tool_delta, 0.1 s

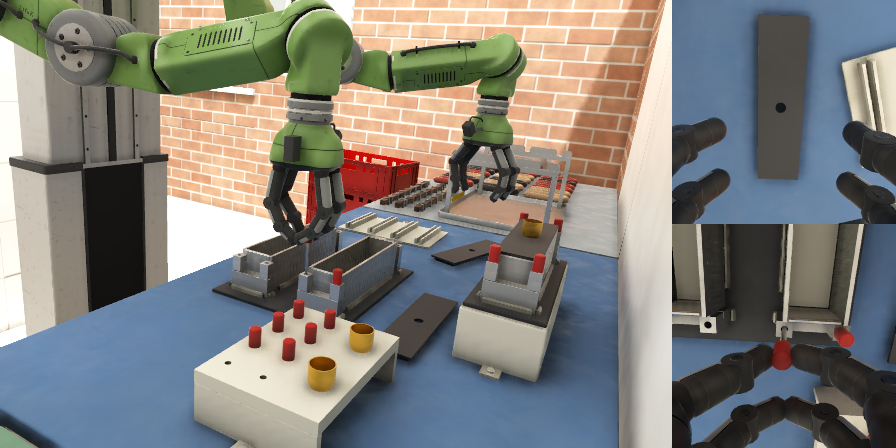R -30 201 662, 0 100 0, 92 0 -40, 7, tips 18 -12 146, 18 11 145, -18 6 144, -18 -5 144. L 307 184 1005, 0 100 0, -69 0 72, 71, tips 19 44 146, 18 -44 147, -18 -43 147, -18 44 146. Base. Camera 325, 2 27 96, 100 -8 0

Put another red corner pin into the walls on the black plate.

R500500514500500500493t500512495i500484492m500488494r500512494 L500500500500500500501t500501500m500500500r500500500 B500500500
